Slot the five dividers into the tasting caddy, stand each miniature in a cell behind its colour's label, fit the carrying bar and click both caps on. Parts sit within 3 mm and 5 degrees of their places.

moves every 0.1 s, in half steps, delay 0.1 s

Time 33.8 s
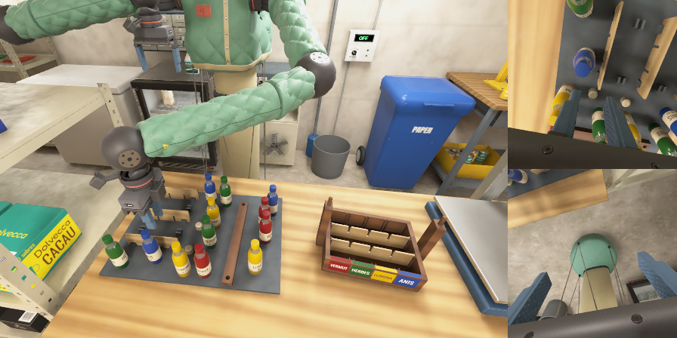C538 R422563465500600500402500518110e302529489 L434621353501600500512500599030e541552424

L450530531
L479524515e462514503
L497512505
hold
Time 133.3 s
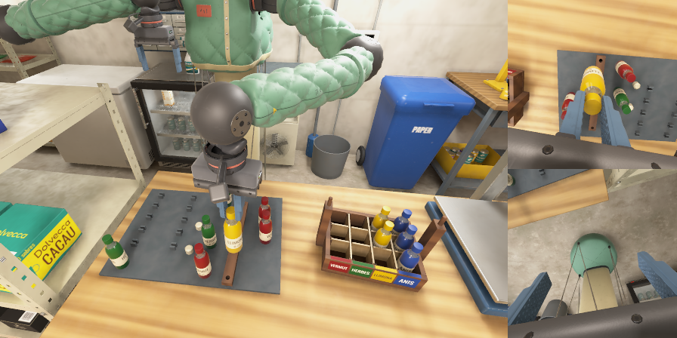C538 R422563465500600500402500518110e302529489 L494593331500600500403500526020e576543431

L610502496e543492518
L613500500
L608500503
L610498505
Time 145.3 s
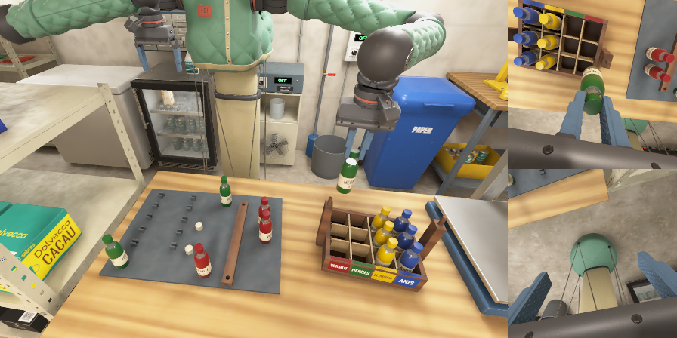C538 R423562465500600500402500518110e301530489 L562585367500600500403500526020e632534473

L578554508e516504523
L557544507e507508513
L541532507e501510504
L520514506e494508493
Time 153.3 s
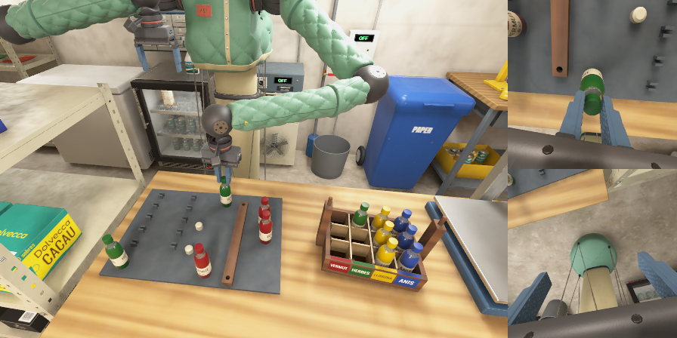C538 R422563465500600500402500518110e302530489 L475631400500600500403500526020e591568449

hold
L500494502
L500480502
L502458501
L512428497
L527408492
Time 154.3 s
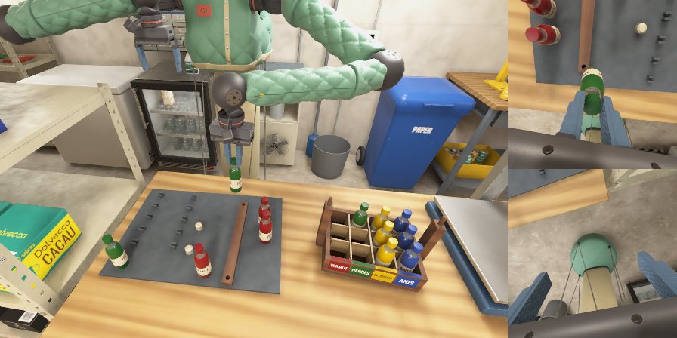C538 R422562465500600500402500518110e302530489 L487607395500600500403500526020e600557449

L583436462e536464514
L582442464e534464514
L587444461
L589452460
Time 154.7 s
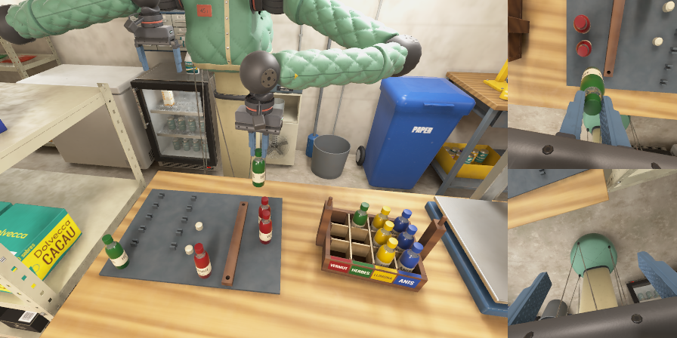C538 R423563465500600500402500518110e302530489 L507593386500600500403500526020e613546456

L591456460
L591458460
L591458460
L593458459
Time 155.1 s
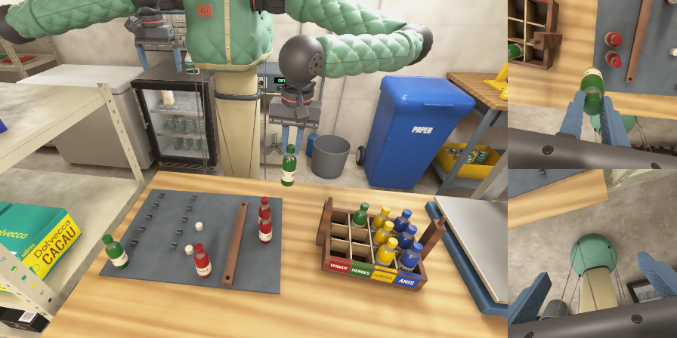C538 R423563465500600500402500518110e302530489 L525586377500600500403500526020e619541460

L591466460e517474510
L595472457
L595484457
L595500459
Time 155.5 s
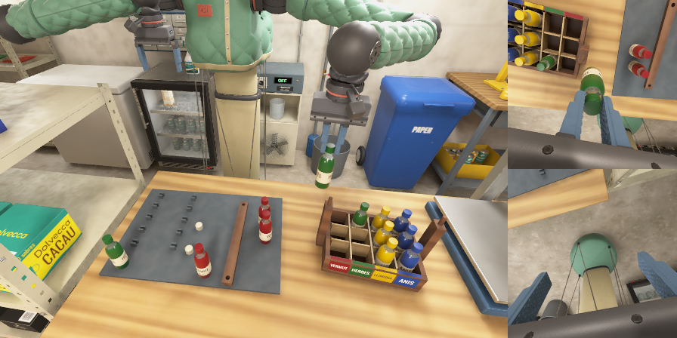C538 R423563465500600500402500518110e302530489 L546580368499600500403499526020e626535465

L591522460
L582542464
L571558469
L554558477
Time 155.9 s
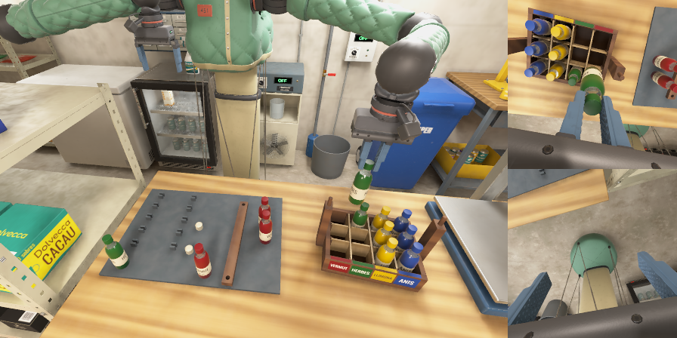C538 R423563465500600500402500518110e301530489 L565587359499600500403499526020e629536469

L538546485
L521526493e486508485
L510508498
hold
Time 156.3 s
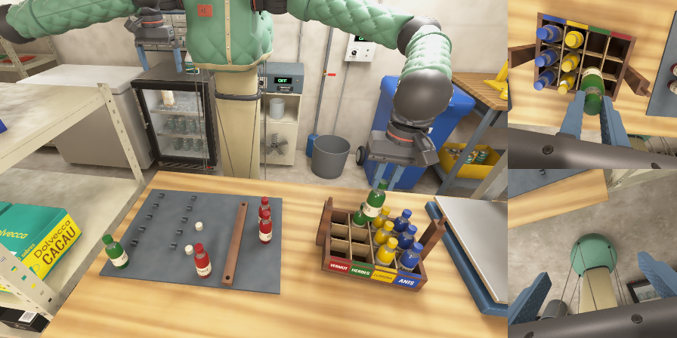C538 R423563465500600500402500518110e301530489 L573597355500600500403500526020e629538470

hold
hold
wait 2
L497494503
L495494503
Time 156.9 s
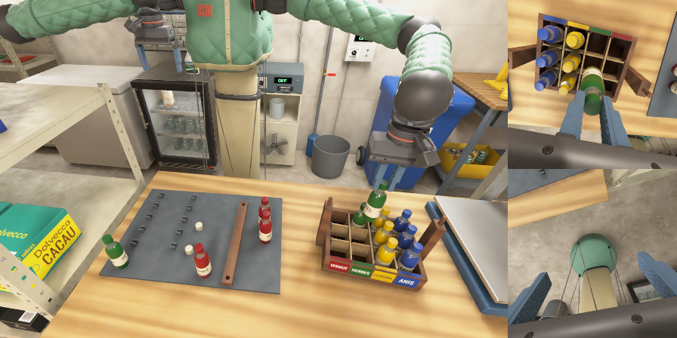C538 R423563465500600500402500518110e301530489 L573597355500600500403500526020e629537470

hold
L497494505
hold
hold
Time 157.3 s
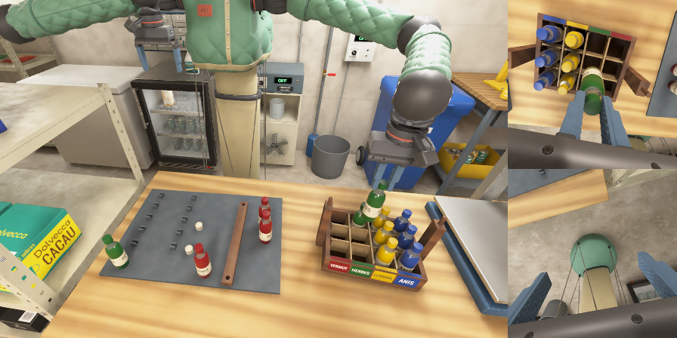C538 R423563465500600500402500518110e301530489 L573596355500600500403500526020e629537470

L499508502
L499524502
L499550504
L499572504
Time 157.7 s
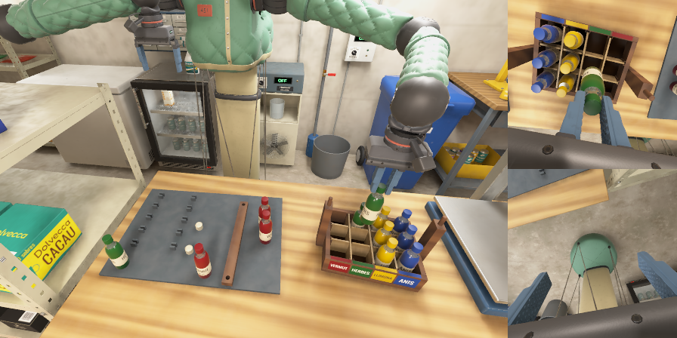C538 R423563465500600500402500518110e301530489 L573601355500600500403500526020e629539470

L499586502
L499584502
L499580504e475532483
L499566504
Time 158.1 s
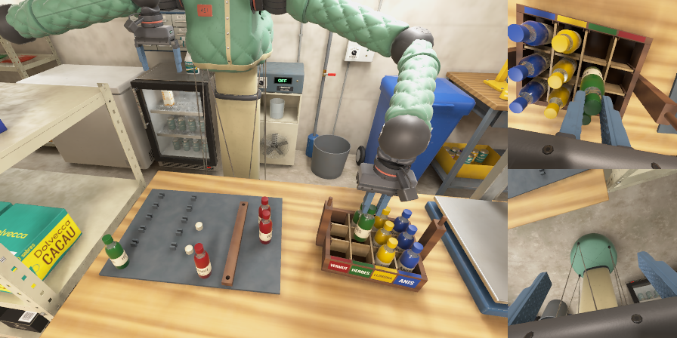C538 R423563465500600500402500518110e301530489 L573622355500600500403500526020e626546470

L497542503
L497524505
L499508504
hold
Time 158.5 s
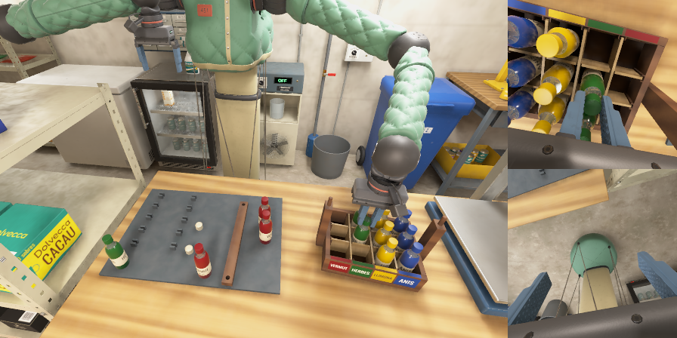C538 R423563465500600500402500518110e301529489 L573629356500600500403500526020e625549470

hold
hold
L498498500500498500522
hold
L499498502
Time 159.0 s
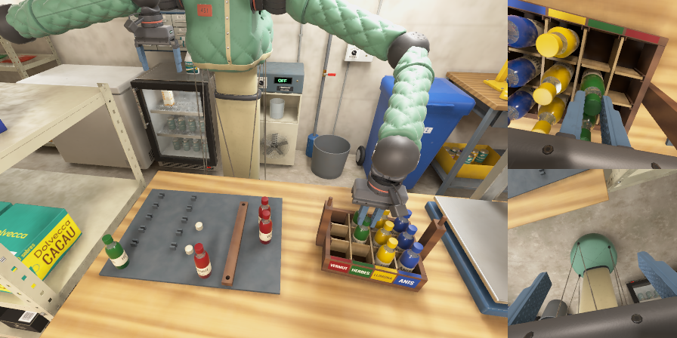C538 R423563465500600500402500518110e301530489 L573629355500600500403500525022e625549469

hold
hold
hold
L499484502
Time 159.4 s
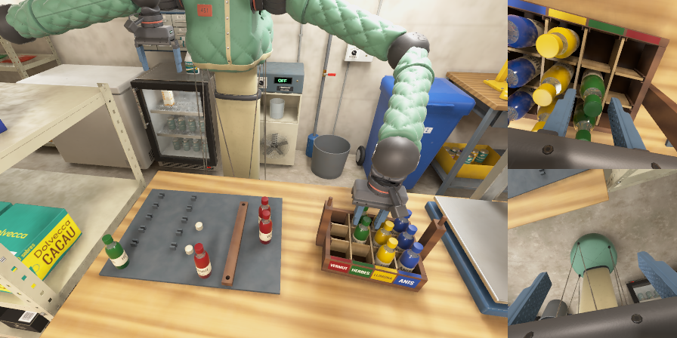C538 R423563465500600500402500518110e301530489 L573630355500600500403500525042e625549470

L499468502
L491444504
L477418506
L457410508
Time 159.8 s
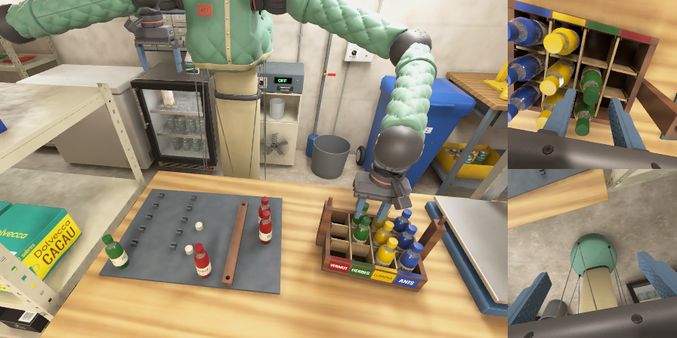C538 R423563465500600500402500518110e301530489 L572621356500600500403500525042e626547470

L433422512e478488468
L408442512e466498459
L396468512e456508453
L390486512
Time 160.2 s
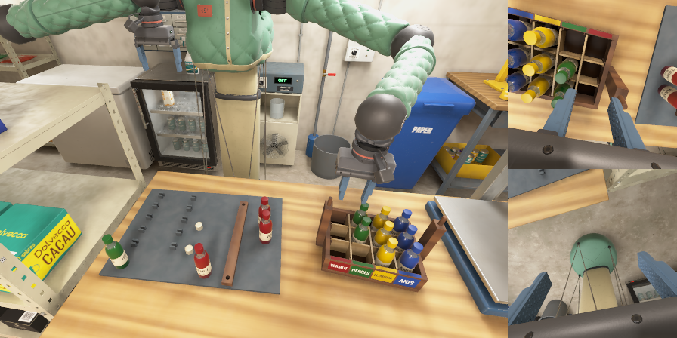C538 R423563465500600500402500518110e301530489 L553607358500600500403500525042e622544464

L392494511
L389500510
L391502509
L389506508
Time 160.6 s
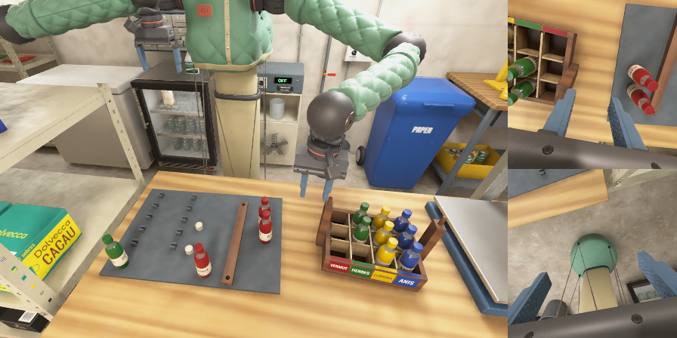C538 R423563465500600500402500518110e302530489 L533607359500600500403500525042e615547458

L390508506e425522446
L390508504
L389508502
L393510499
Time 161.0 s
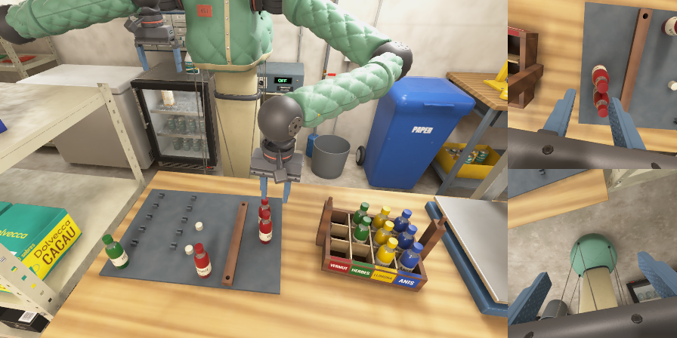C538 R423563465500600500402500518110e302530489 L506610359500600500403500525042e599553447

L390510497
L390508497e404516451
L392508497
L392508495
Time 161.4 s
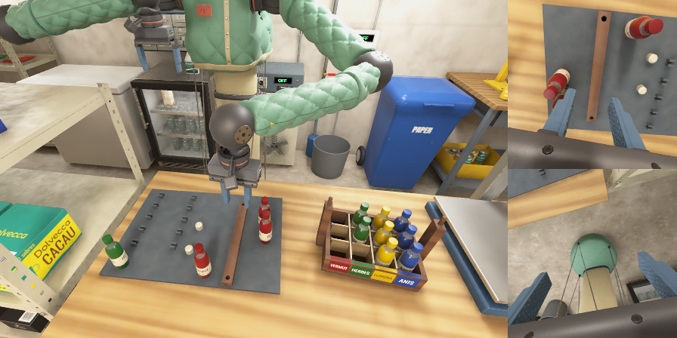C538 R423563465500600500402500518110e302529489 L483612358500600500403500525042e582556438

L391510493
L393508491
L390510489e387508465
L392510489e385502468
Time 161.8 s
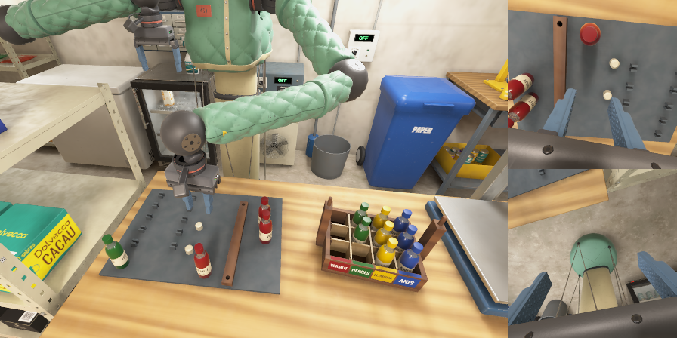C538 R422563465500600500402500518110e302529489 L462615356500600500403500525042e567559433

L396508486
L393508484
L397508483
L399508481
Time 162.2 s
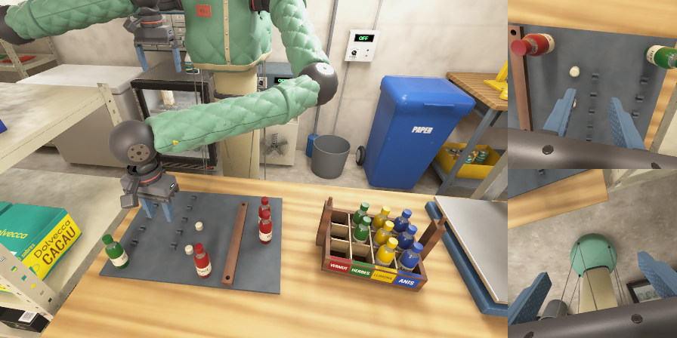C538 R422563465500600500402500518110e302529489 L438618352500600500403500525042e544559427

L401508480e366492491
L403508480e363486496
L409506479e363484502
L428506484
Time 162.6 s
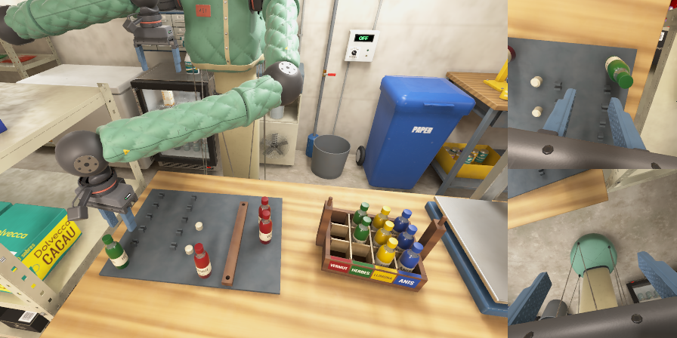C538 R422563465500600500402500518110e302529489 L416620347500600500403500525042e520558425

L452502489
L480498493
L496496499
hold
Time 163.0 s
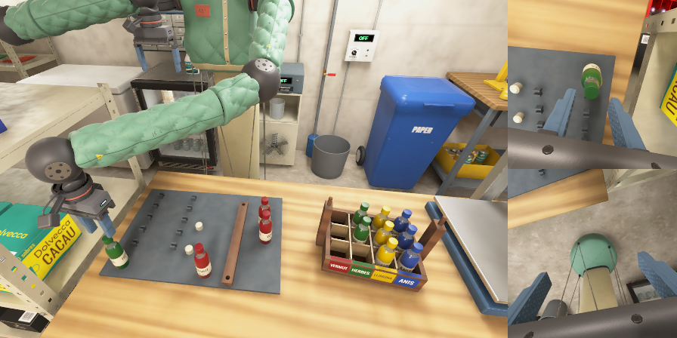C538 R422563465500600500402500518110e302529488 L406622344500600500403500525042e505556426

hold
hold
L500518502
L503536503
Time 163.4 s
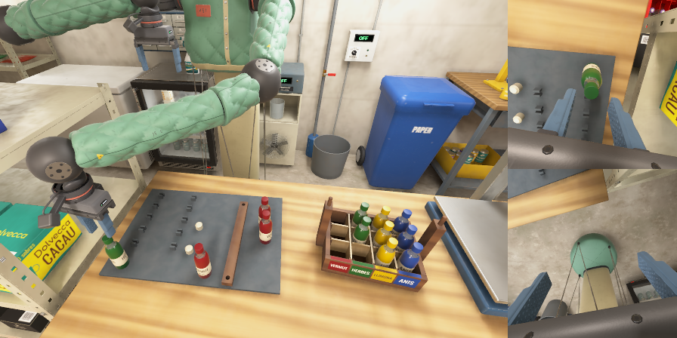C538 R422563465500600500402500518110e302529488 L406623344500600500403500525042e504556426

L505542503
L504532501
L505520503
hold
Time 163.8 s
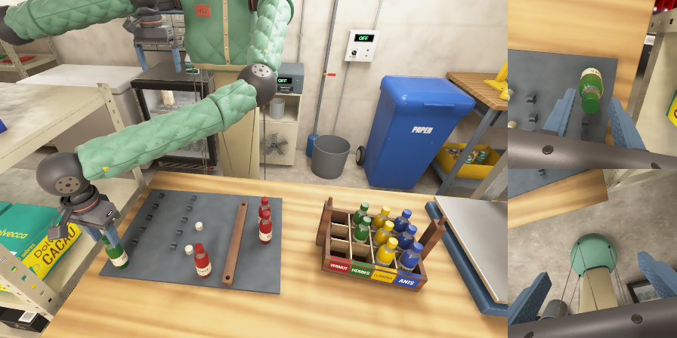C538 R422563465500600500402500518110e302529488 L406631344500600500403500525042e503560428

hold
hold
L501496504500500500460
L500496502500500500460
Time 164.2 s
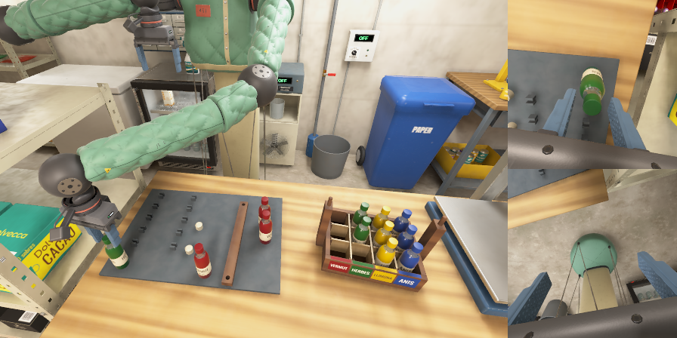C538 R422563465500600500402500518110e302529488 L407631344500600500403500525042e503560428

L502496501500500500460
L503496503500500500470
L503496503
hold
L503492503
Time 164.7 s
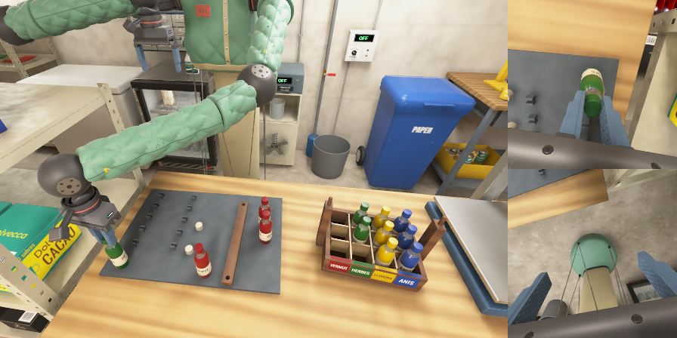C538 R422563465500600500402500518110e302529488 L406631344500600500403500525020e502560428

L503476503
L507454502
L521424501e503466487
L540406503e526460481
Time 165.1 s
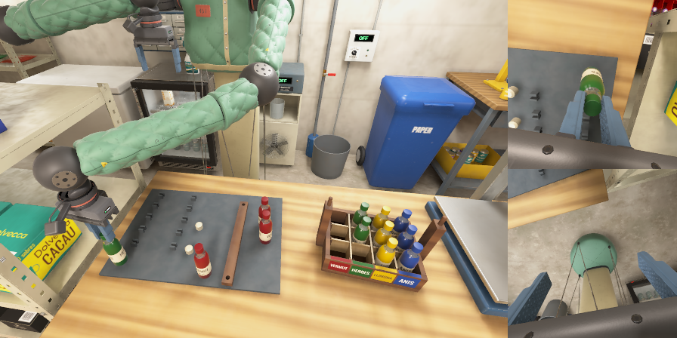C538 R422563465500600500402500518110e302529488 L407625344500600500403500525020e504559427

L566410503e550470484
L589428501e565482489
L603440500e574486493
L605446500e573488497
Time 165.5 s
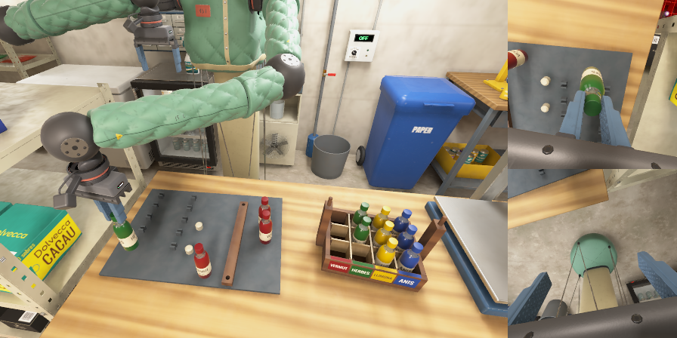C538 R422563465500600500402500518110e302529488 L422608344500600500403500525020e521552423

L605450500e572488499
L605452500e572484501
L609454501
L613462500
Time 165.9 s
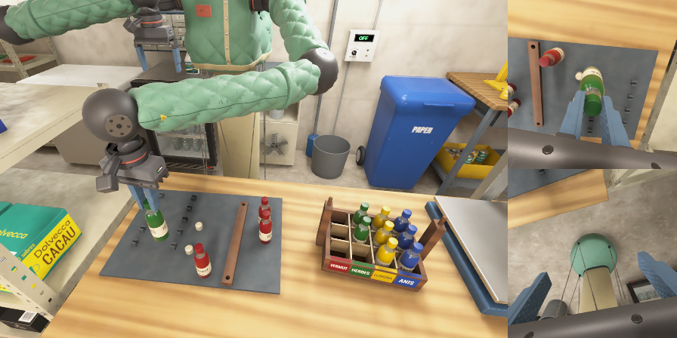C538 R422563465500600500402500518110e302530489 L448597344500600500403500525020e547548424

L613476500
L617484499
L615492501e568496519
L615496501e567494521
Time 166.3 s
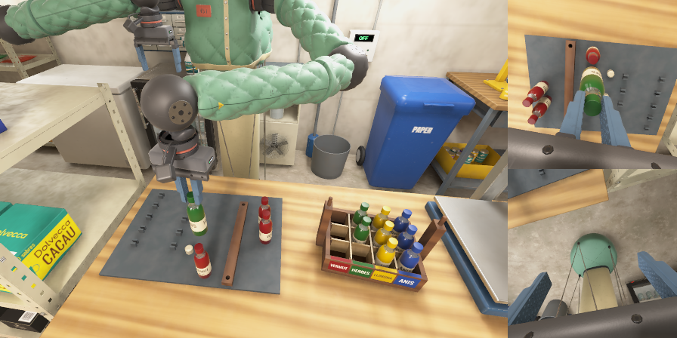C538 R422563465500600500402500518110e302529489 L469594344500600500403500525020e562548428

L617498501e565496524
L615500501e561498524
L613500502e557498525
L613498500e554498526
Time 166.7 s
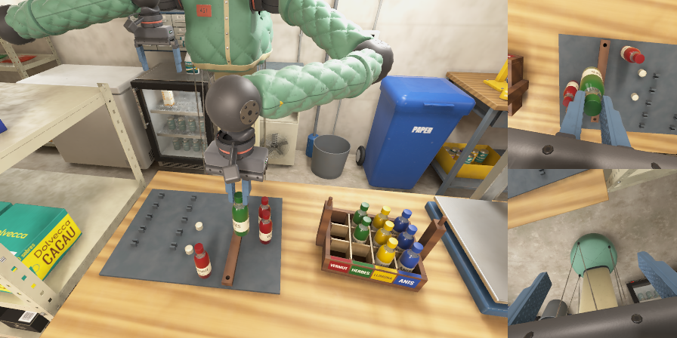C538 R423563465500600500402500518110e302529489 L494594343500600500403500525020e581547434

L613498500e552494527
L615498501
L613498502
L609500501
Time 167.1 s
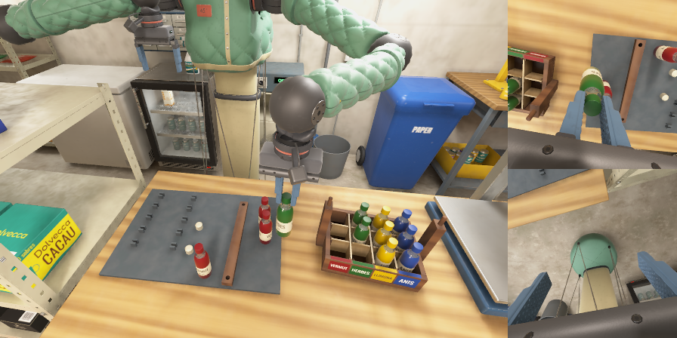C538 R423563465500600500402500518110e302529489 L519595343500600500403500525020e596545442

L613500500
L613498502e537490524
L613496502e535488525
L607496501e527490520
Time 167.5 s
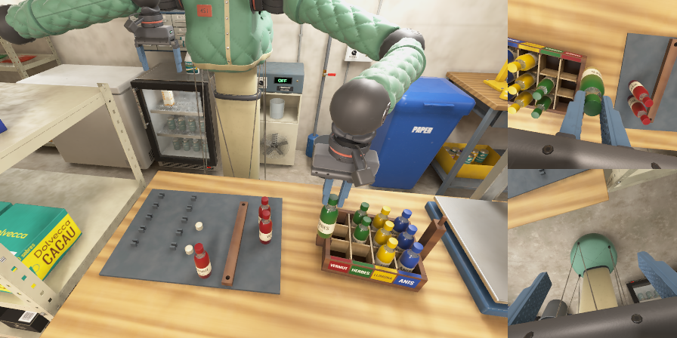C538 R423563465500600500402500518110e302529489 L547596343500600500403500525020e611542453

L605498502
L593498502
L570498502
L542496502
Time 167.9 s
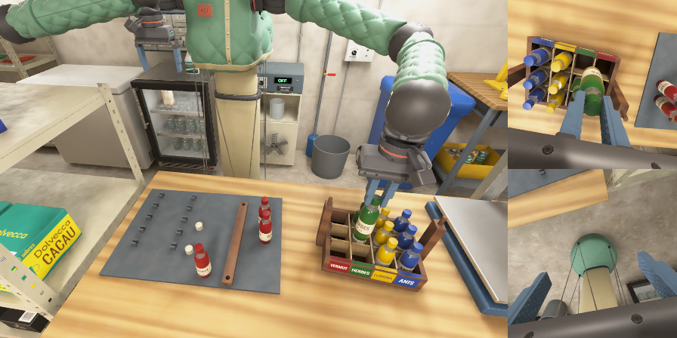C538 R423562465500600500402500518110e301530489 L567596343500600500403500525020e619540459

L519494502
hold
hold
hold
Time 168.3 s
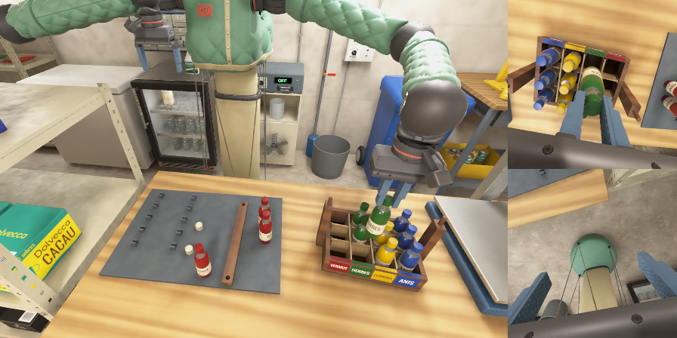C538 R423563465500600500402500518110e301530489 L570596342500600500403500525020e620540460

L497508503
L497524503
L495550503
L495572503e476528487
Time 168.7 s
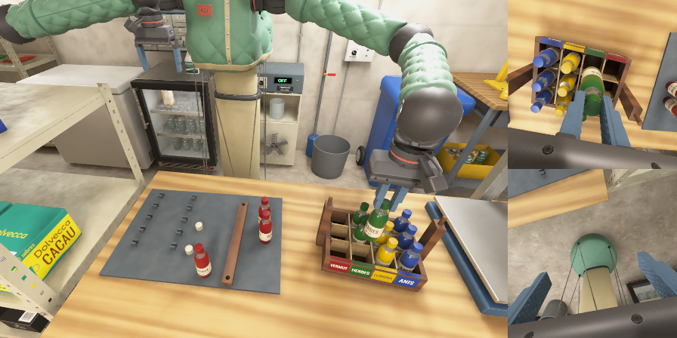C538 R423563465500600500402500518110e301530489 L569603342500600500403500525020e619542460

L497584503
L500586502
L499580504
L499568504
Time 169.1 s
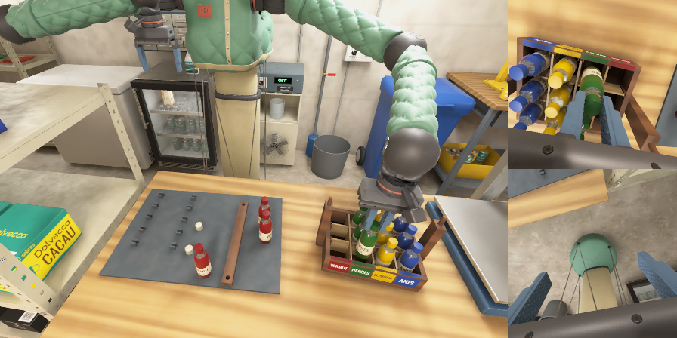C538 R423563465500600500402500518110e301530489 L569622342500600500403500525020e616549460

L497544503
L499524502
L499508504
hold
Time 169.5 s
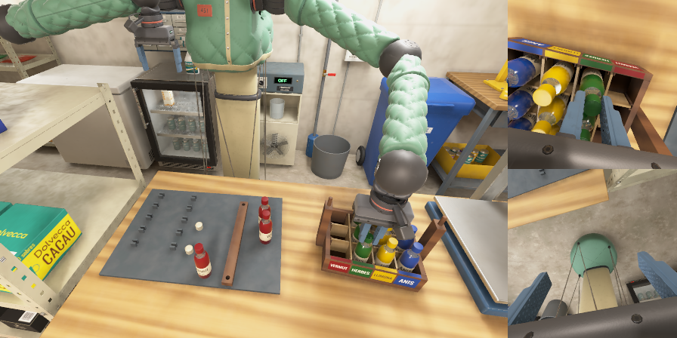C538 R423563465500600500402500518110e301529489 L569629342500600500403500525020e615552460

hold
L499496502
L499498502500500500522
hold
hold
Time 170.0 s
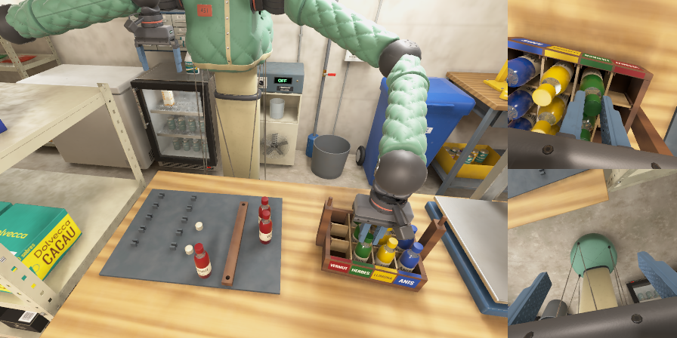C538 R423563465500600500402500518110e301530489 L569629342500600500403500525023e615552460

hold
hold
L499494502
L499490502
L499476502
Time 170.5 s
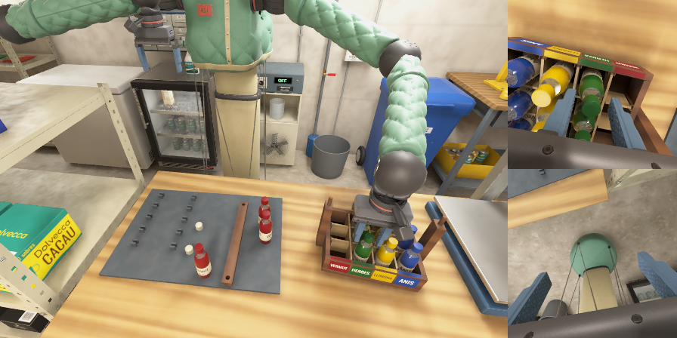C538 R423563465500600500402500518110e301530489 L569630342500600500403500525042e615552460

L495456503
L481434509e492480485
L463422517e494474483
L434434526
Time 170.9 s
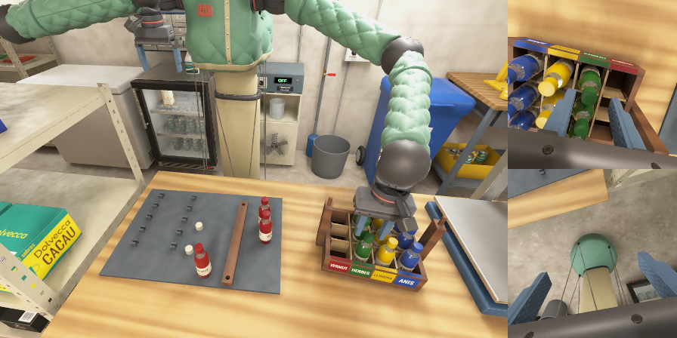C538 R423563465500600500402500518110e301529489 L567620343500600500403500525042e617547460

L407462532
L391482536
L393494536
L392500538
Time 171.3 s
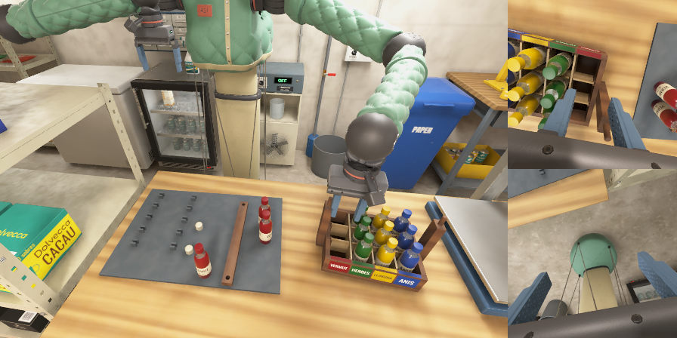C538 R423562465500600500402500518110e301530489 L550613349500600500403500525042e615548458

L396506539e458520471
L396514539e453520468
L396522539
L402528536
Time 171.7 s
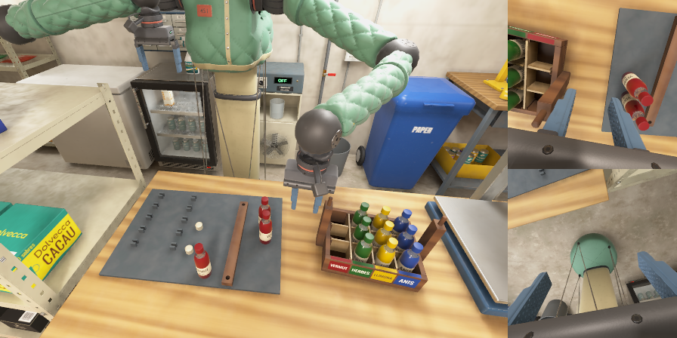C538 R423563465500600500402500518110e302530489 L528615356500600500403500525042e609551454

L413528531
L436520524
L461510516
L483502508
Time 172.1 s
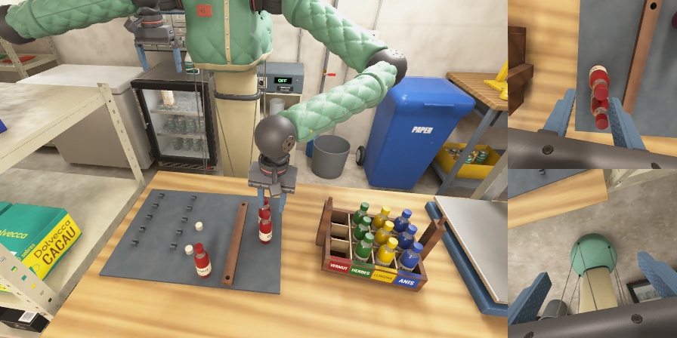C538 R423563465500600500402500518110e302530489 L508621363500600500403500525042e600558450

L495498505
hold
hold
L499518502
